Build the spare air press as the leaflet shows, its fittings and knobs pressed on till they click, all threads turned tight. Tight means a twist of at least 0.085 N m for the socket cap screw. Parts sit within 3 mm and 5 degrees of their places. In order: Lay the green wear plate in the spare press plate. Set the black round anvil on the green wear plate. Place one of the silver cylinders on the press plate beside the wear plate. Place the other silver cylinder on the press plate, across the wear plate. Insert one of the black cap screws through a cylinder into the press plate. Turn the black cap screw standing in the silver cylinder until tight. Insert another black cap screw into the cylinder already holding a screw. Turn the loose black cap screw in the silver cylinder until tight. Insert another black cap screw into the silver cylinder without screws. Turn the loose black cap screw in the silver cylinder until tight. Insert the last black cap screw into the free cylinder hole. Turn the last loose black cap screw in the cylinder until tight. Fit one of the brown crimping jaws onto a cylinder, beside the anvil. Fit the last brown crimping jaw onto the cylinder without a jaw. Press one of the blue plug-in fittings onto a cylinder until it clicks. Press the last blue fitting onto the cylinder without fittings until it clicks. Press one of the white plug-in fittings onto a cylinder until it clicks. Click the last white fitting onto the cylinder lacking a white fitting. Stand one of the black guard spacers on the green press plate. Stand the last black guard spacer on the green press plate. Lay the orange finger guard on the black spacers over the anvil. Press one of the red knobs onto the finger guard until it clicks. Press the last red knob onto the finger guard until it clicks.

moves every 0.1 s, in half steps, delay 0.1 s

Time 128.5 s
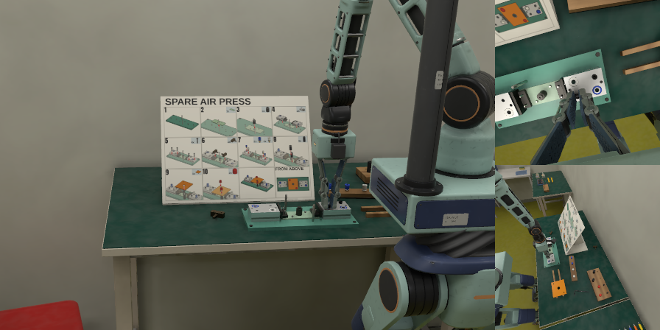C519 R557647613501600501600499504009e569493586

R497498497499618502500
R497498497501618503500
R497498497501618503500
R497498497499616502500
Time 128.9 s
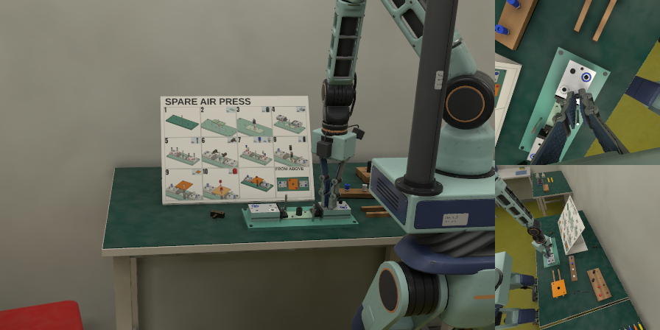C519 R558647613501600501558500419009e562495579

R497498497499616502500
R497498497501616503500
R497496497501616503500
R496496498499618502500
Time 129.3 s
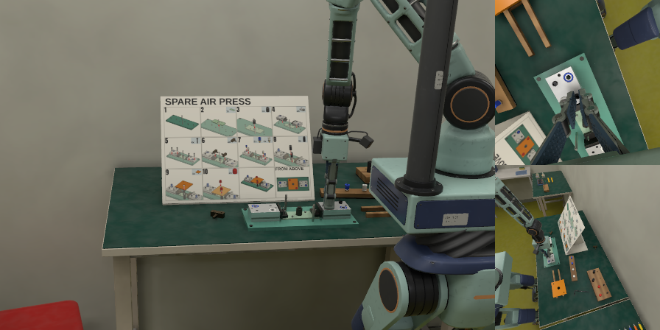C519 R558647614501600502476502403009e556498572

R496496498499618502500
R496496498502584501500e476516466
R496496498502534501500
hold
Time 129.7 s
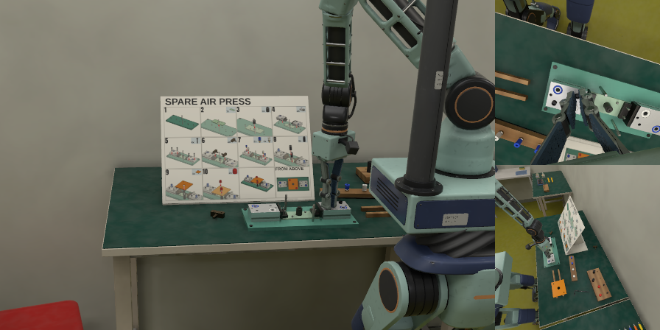C519 R558647614502600502420502440009e551501567

R496496498499502502500
R500500500500500500500
hold
hold
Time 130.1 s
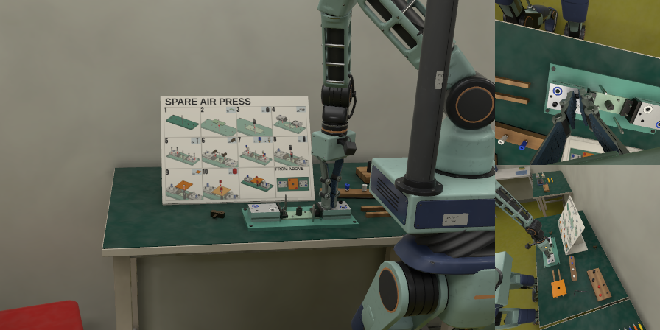C519 R558647614502600502419503441009e551501567

hold
hold
R500500500500500500510
R500500500500500500507
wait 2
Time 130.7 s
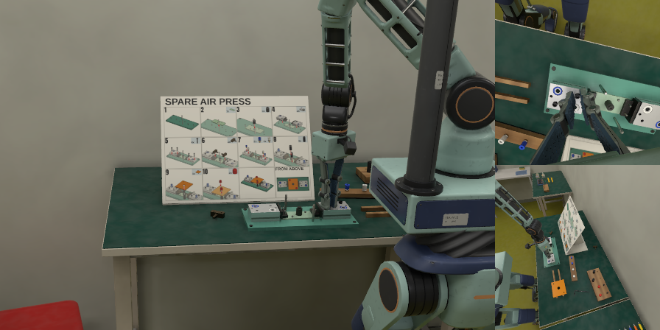C519 R558646614502600502419503441016e551501567

R500498500500476500500
R498496499498430499500
R498496499498396499500
R498496499498384499500
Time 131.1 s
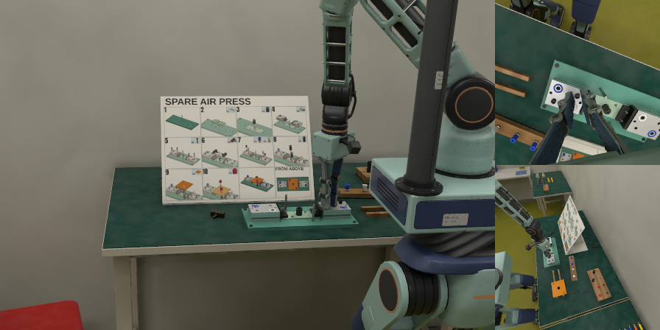C519 R558646613502600502435502424016e553500569

R500498500498384499500
R500500500500384500500
R500500500500386500500
R500500500501386498500
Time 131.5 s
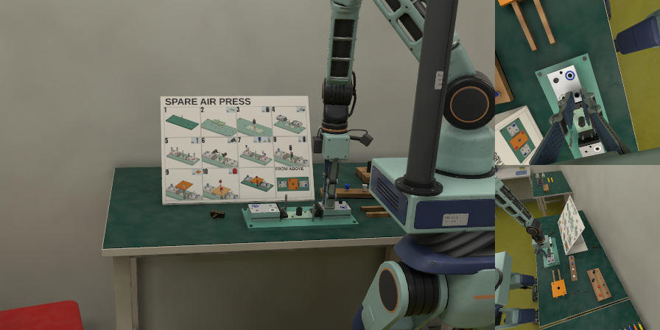C519 R557646613501600501519501402016e560495576

R500500500499386497500
R500500500498386499500
R500500500498384499500
R500500500500384500500
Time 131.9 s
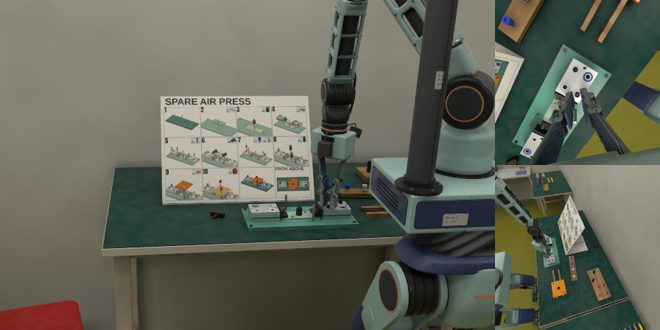C519 R557646613501600501587500451016e566493583

R500500500500384500500
R503500499499386497500
R500500500501386498500
R500500500500386500500
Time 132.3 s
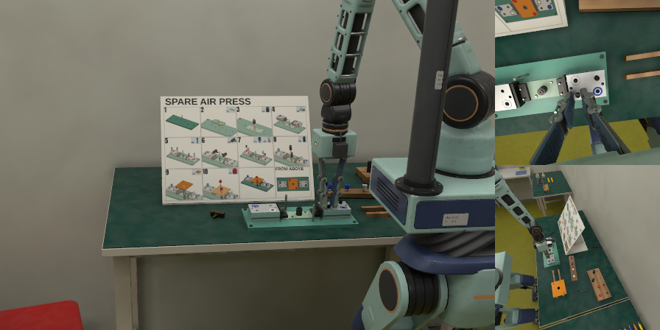C519 R557646613501600501593499537016e572492589

R500500500498386499500
R500500500499386497500
R500500500501386498500
R500500500500386500500
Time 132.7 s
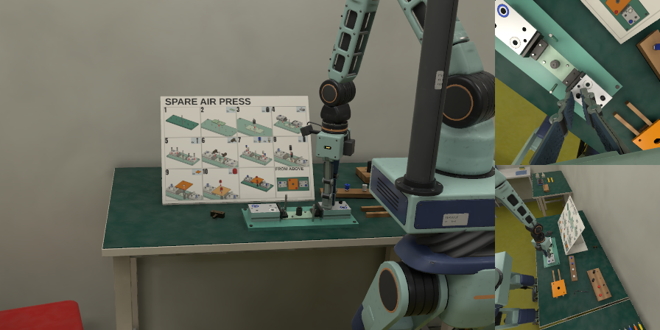C519 R557646613501600500531499595016e576492594

R502500501500386500500
R502500501500386500500e518502519
R500502500501386498500
R500502500501386498500
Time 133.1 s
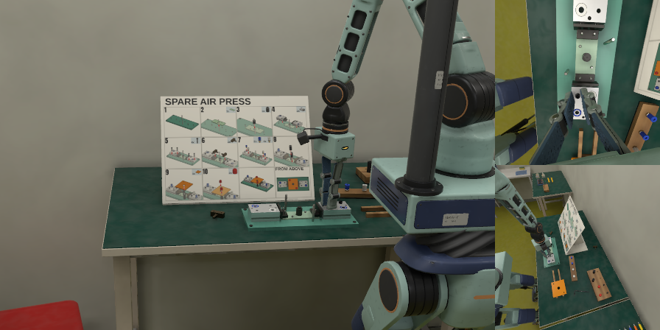C519 R557646613500600500438500578016e582492599

R500502500498386499500
R500502500498386499500
R499502502500384500500
R500502500500384500500
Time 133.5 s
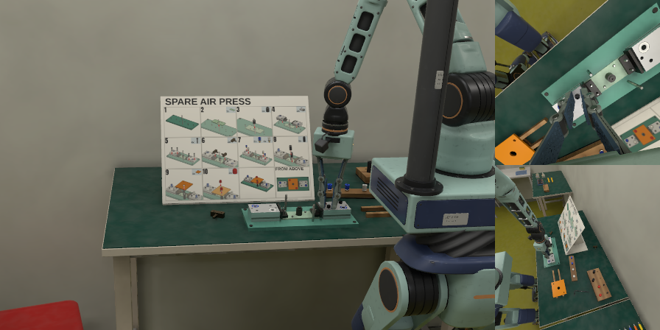C519 R557646613500600500401500514016e587494604

R500500500500386500500
R500500500500388500500
R501500498500414500484
R500500500500460500500
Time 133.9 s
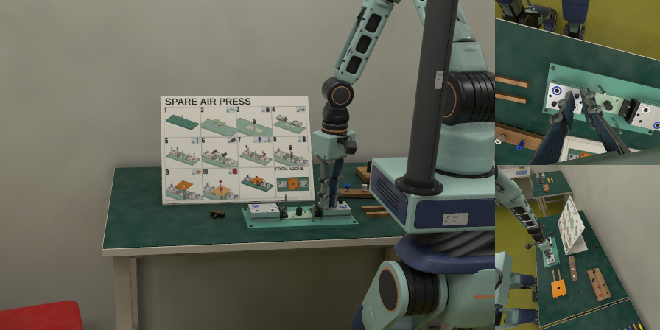C519 R557647613500600500427500431016e594497611

R500500500500490500500
hold
hold
hold
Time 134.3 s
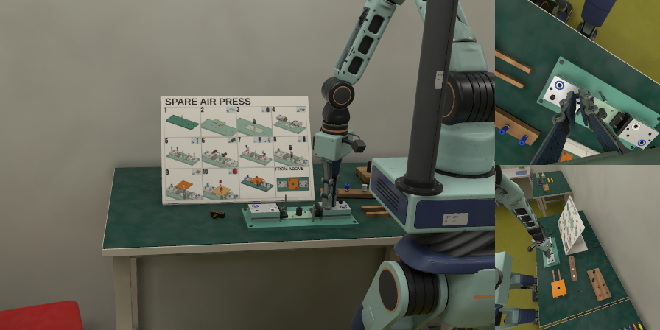C519 R557647613500600500441500419009e595497612

R499500497500528500500
R499500497500574500500
R499500497499606502500
R499500497499616502500
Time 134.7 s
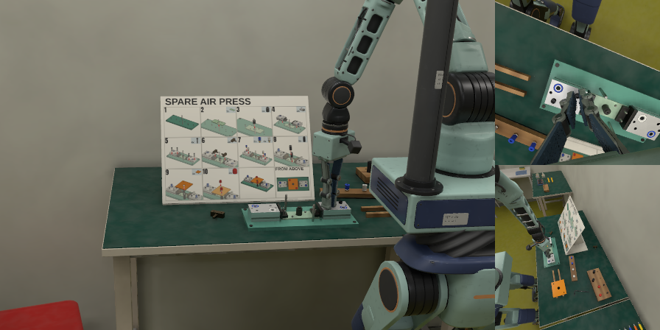C519 R557647613500600500423500437008e593496610

R499500497500616500500
R499500497500618500500e461490464
R499500497500618500500
R499500497500618500500
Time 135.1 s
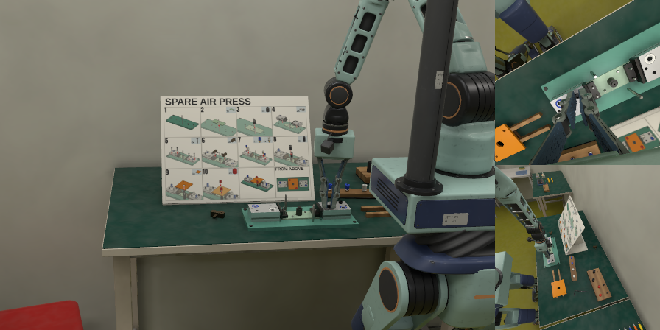C519 R557647613500600500402500519008e586494604

R499500497500618500500
R499498497500616500500
R499498497499618502500
R499498497501618503500
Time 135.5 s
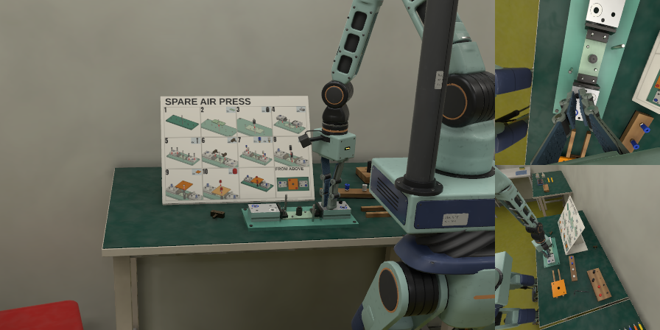C519 R557647613501600500451500587008e580493598

R497498497500620500500
R496498498500618500500
R496498498499618502500
R496498498501618503500
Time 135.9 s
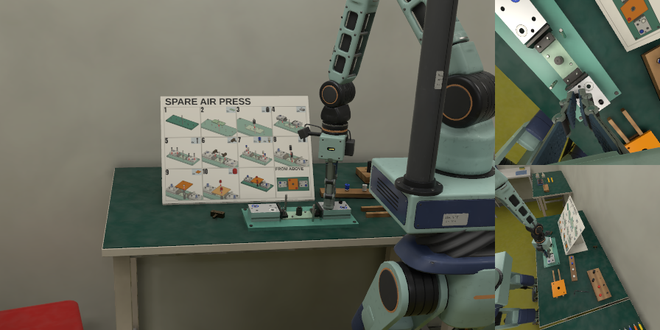C519 R557647613501600501536499593008e575493593

R496498498499618502500
R496498498499618502500
R496498498501620503500
R496498498502618501500
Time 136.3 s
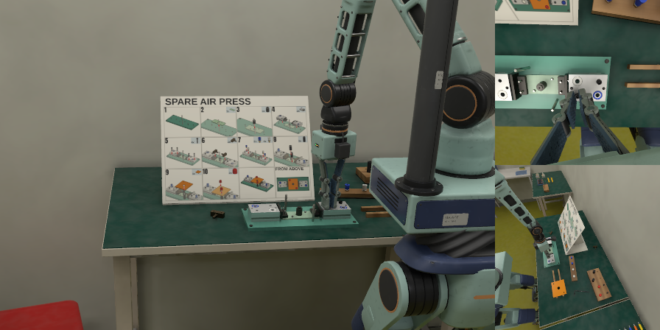C519 R557647613501600500598499520008e570493588

R496498498499616502500
R496498498499618502500e471506466
R496498498501618503500
R496498498502616501500
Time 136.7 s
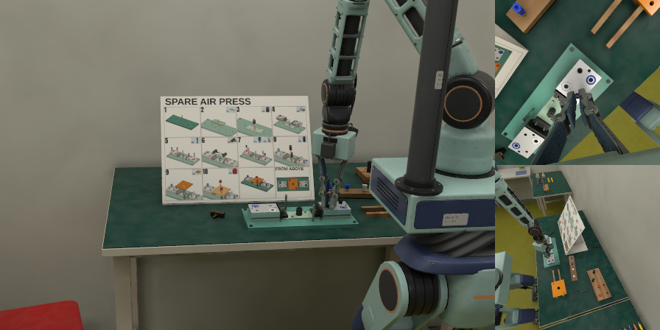C519 R557647613501600500584499446008e565494583

R498498499500618500500
R498498499499618502500
R498498499501618503500
R499498497502618501500
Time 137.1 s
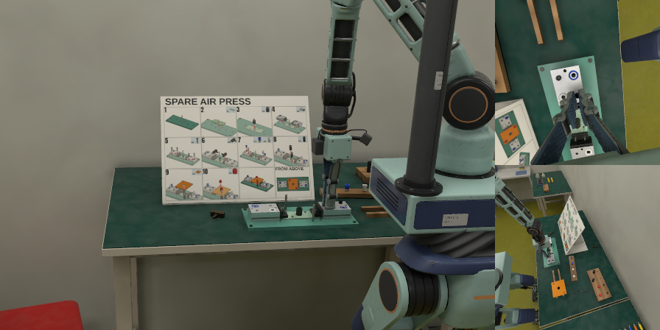C519 R557647614501600501512501401008e559496576

R499498497502614501500
R499498497502614501500e467520460
R499498497499590502500
R499498497500546500500
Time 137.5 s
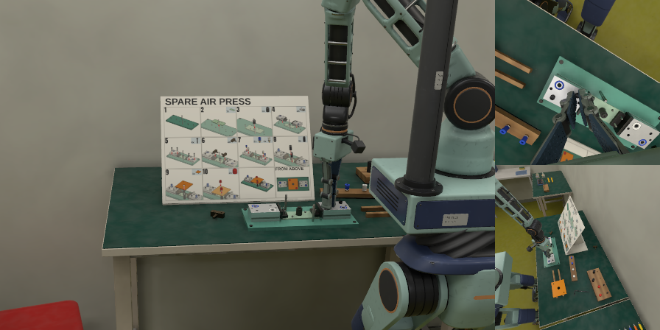C519 R558647614501600502426502433008e551501568

hold
hold
R500500500500500500500
hold
hold
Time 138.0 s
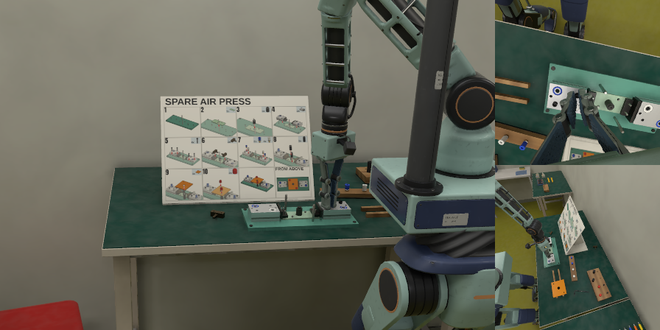C519 R558647614502600502418503442008e551501567

hold
R500500500500500500510
R500500500500500500508
hold
hold
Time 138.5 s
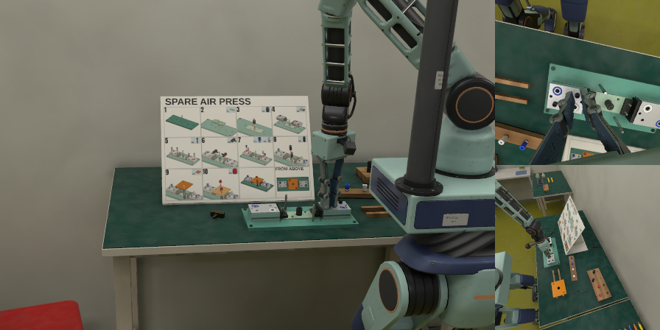C519 R557646614502600502418502442016e551501567

R500500500500496500500
R498498499500460500500
R499494497498414499500
R499496497498390499500
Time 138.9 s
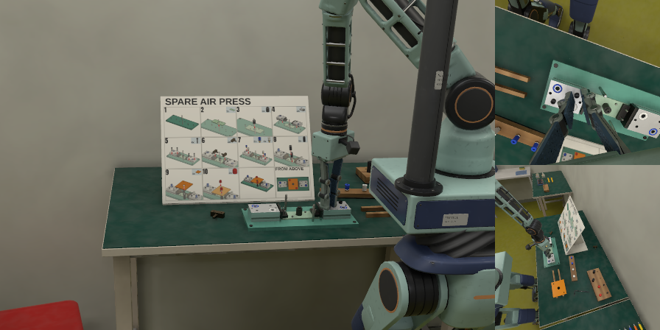C519 R557646613501600502441502419016e553499569

R498498499498386499500
R500500500498386499500
R500500500500384500500
R500498500500384500500
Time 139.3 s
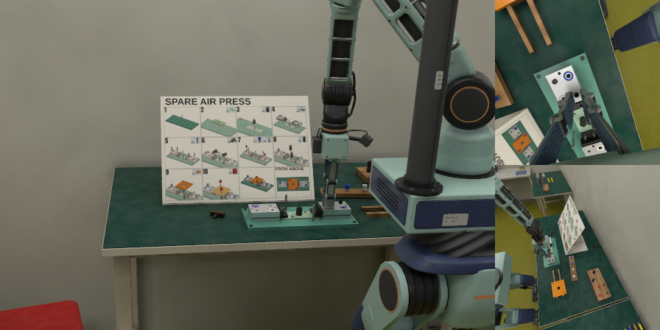C519 R557646613501600501513501401016e559496575

R500498500501384498500
R500500500501384498500
R502502501499386497500
R502500501498388499500
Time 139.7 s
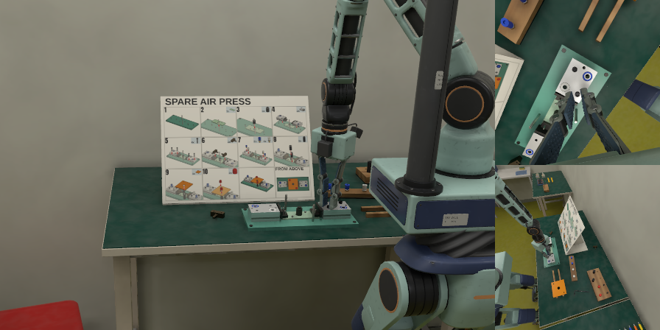C519 R557646613501600501586500448016e565493582

R500500500498388499500
R500500500500386500500
R500500500500384500500
R500500500499386497500
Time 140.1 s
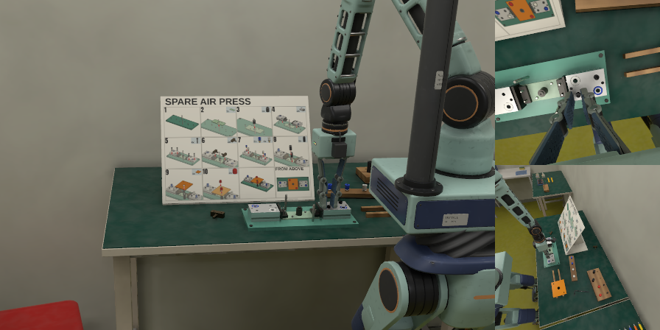C519 R557646613500600501595500532016e571492588

R500500500499386497500
R500500500500386500500
R502500501500386500500
R500500500501386498500
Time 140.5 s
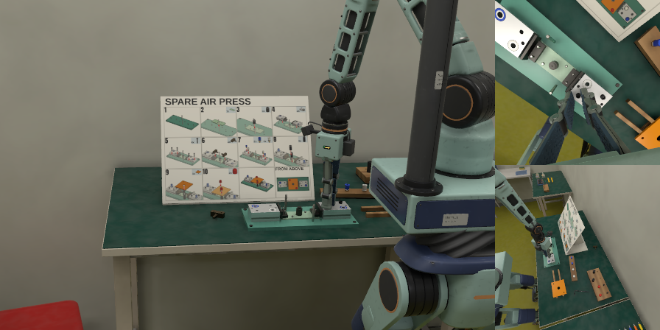C519 R557646613500600501536500593016e576492593

R500500500501384498500
R500500500498386499500
R502502501498386499500e521504522
R502502501500384500500
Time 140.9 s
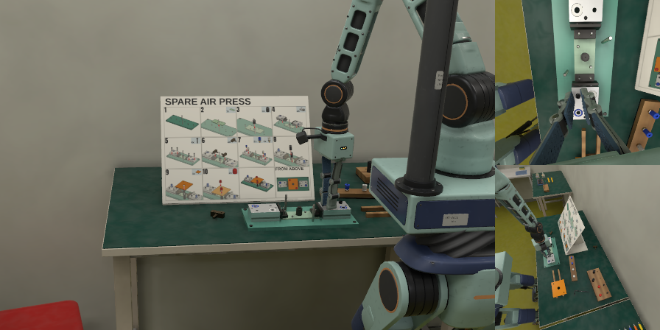C519 R557646613500600500441500581016e582493599

R501500498500386500500
R500502500501388498500
R499504502501386498500
R500504500500384500500
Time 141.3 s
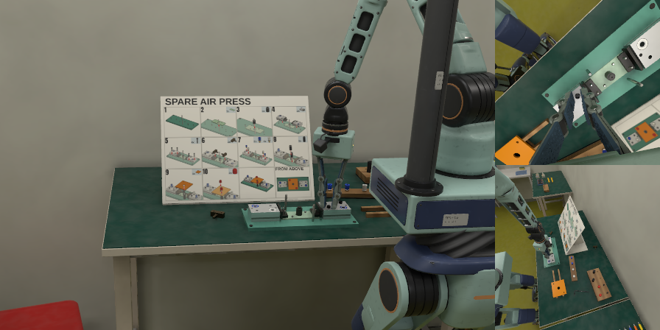C519 R557647613501600500400501506016e587494604

R500502500500386500500
R500500500500386500500
R500500500500388500484
R502500501500426500500
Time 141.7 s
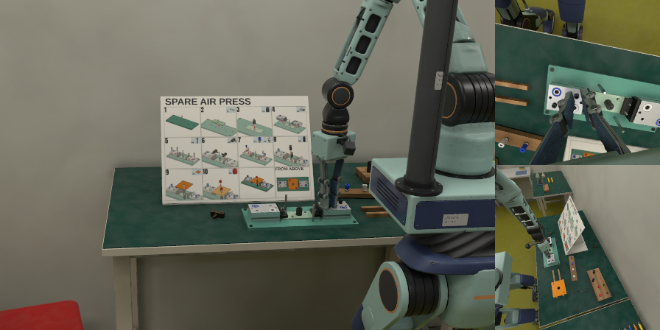C519 R557647613500600500424500435016e592496609

R500500500500472500500
hold
hold
hold
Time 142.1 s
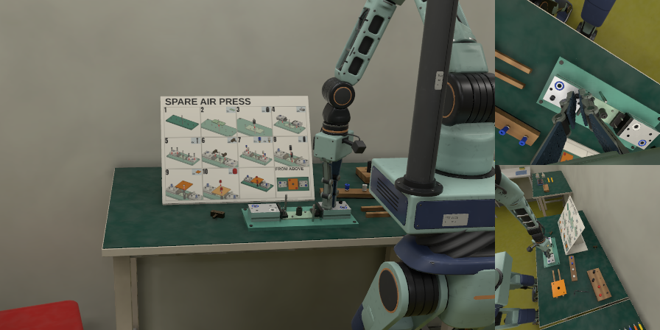C519 R557647613500600500441500420008e595497612

R498500499500502500500
R498500499500536500500
R498500499499580502500
R498500499499604502500
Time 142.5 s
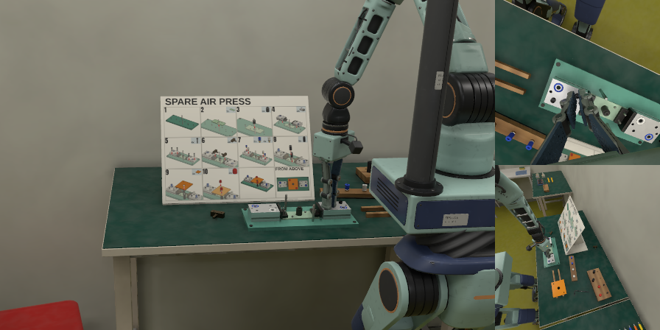C519 R557647613500600500426500433008e594497611

R498500499500606500500
R498500499500608500500
R499500497500606500500
R499500497500608500500
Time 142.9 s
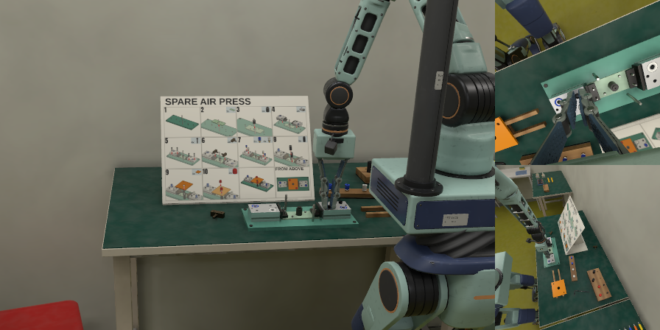C519 R557647613500600500400500506008e588495606

R499500497500610500500
R499498497500610500500
R499498497501608503500e471494472
R499498497501608503500
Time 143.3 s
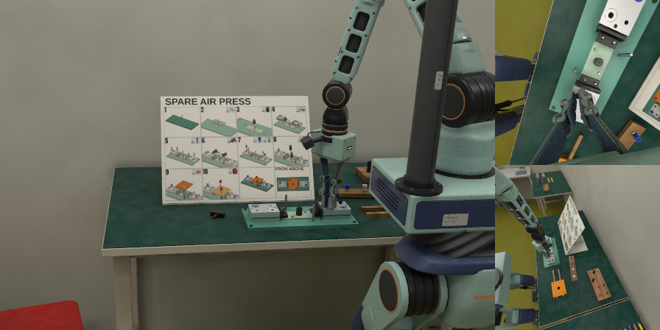C519 R557647613500600500437500578008e583493601

R499498497500606500500
R499498497498608499500
R499498497499608502500
R499498497499608502500
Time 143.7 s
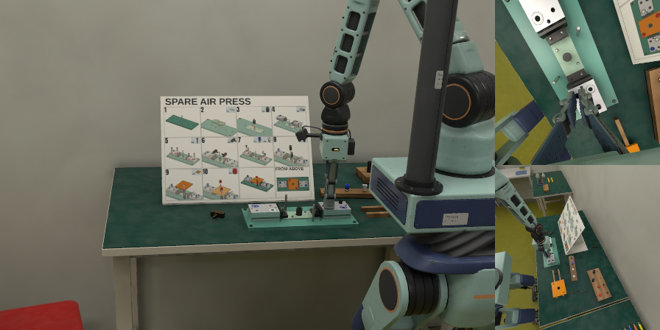C519 R557647613501600500513500599008e577493596

R499498497500608500500
R499498497500608500500
R499498497499606502500
R499498497499608502500
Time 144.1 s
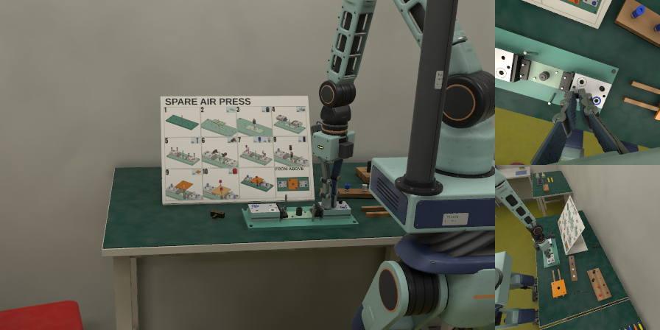C519 R557647613501600501581499558008e573493591

R497498497500608500500
R497498497502606501500e473504467
R497498497501608503500
R496498498499608502500
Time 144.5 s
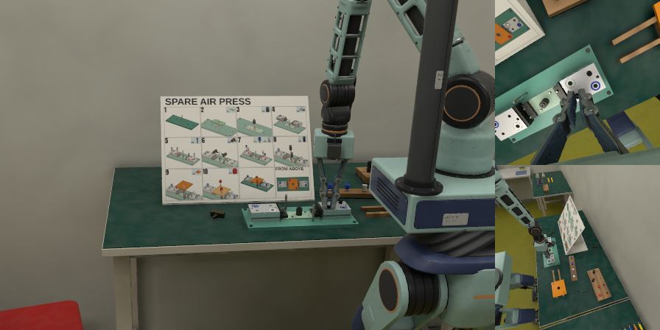C519 R557647613501600501598499480008e568493586

R496498498499604502500
R496498498502570501500
R496498498500530500500
hold
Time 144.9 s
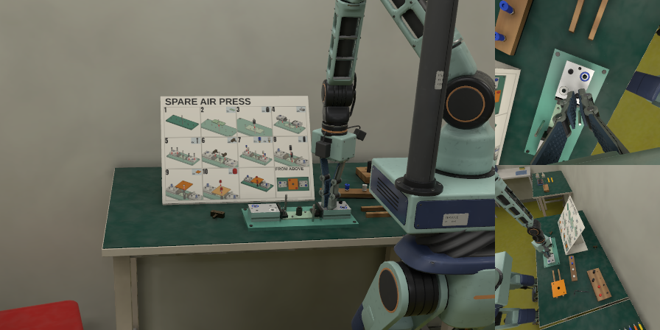C519 R557647613502600501568500427008e564494581

hold
R496498498501516503500
R496498498501536503500
R496498498499542502500
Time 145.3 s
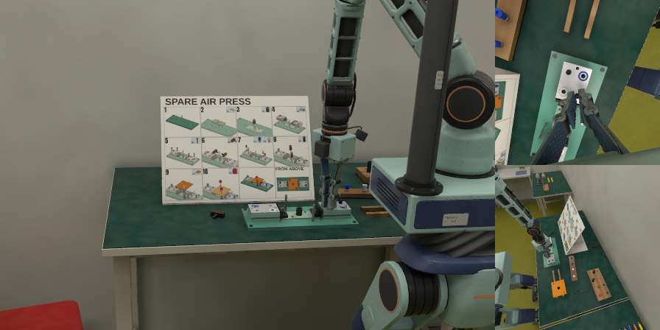C519 R558647613501600502560501420008e563495581

R496498498499542502500
R496498498499542502500
R496498498499542502500
R496498498499544502500
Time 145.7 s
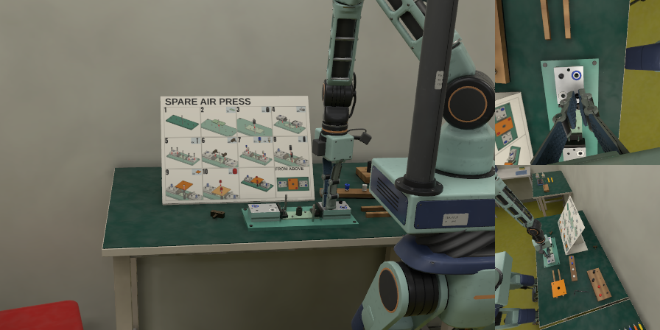C519 R558647614501600501528501404008e560496578

R496498498499544502500
R496498498502544501500
R500500500500492500500
hold
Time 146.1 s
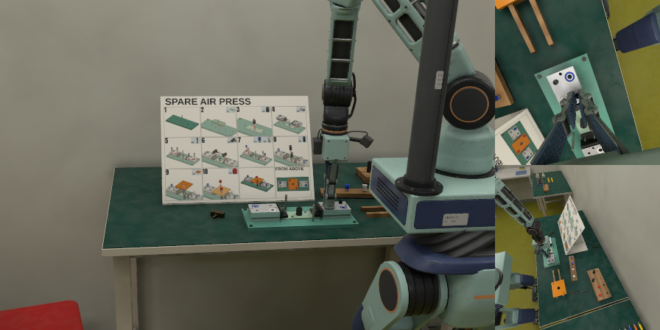C519 R558647614502600502505502400008e559496576

hold
hold
hold
R500500500500514500500
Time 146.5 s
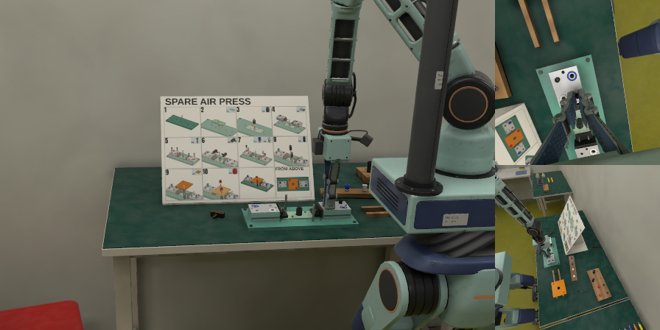C519 R558647614501600501515501401008e560496577

R500500500500526500500
R500500500500532500500
R500500500500530500500
R500500500500520500500
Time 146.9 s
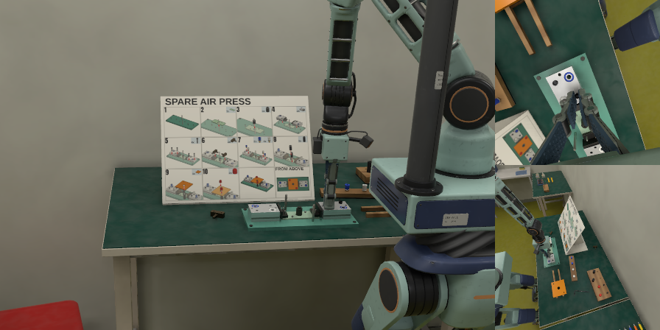C519 R558647614501600501497501400008e559497576

hold
hold
R500500500500502500510
R500500500500502500509
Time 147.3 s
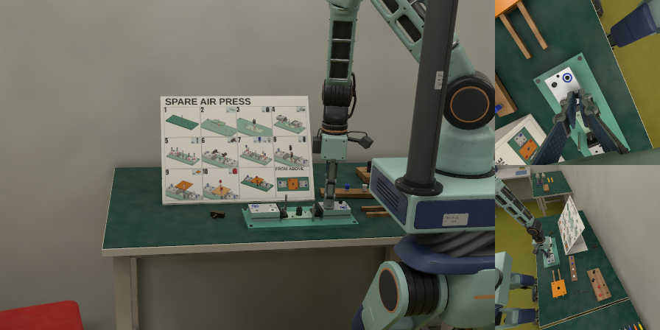C519 R558647614501600501492501400008e558497576

hold
hold
R500498500
R501480498
R505462504500496500500
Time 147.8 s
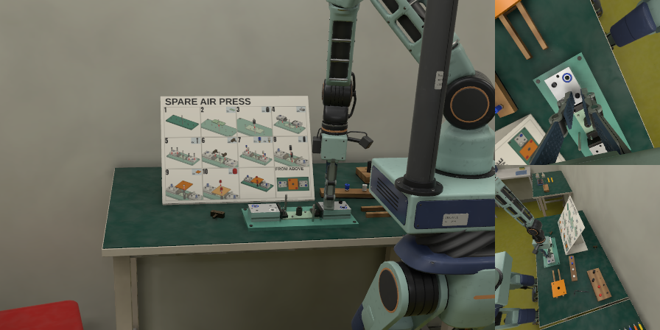C519 R557647614501600501491501400017e558497575

R519454526500480500500
R538456553500462500507
R554474578500448500500
R565490591501436498500
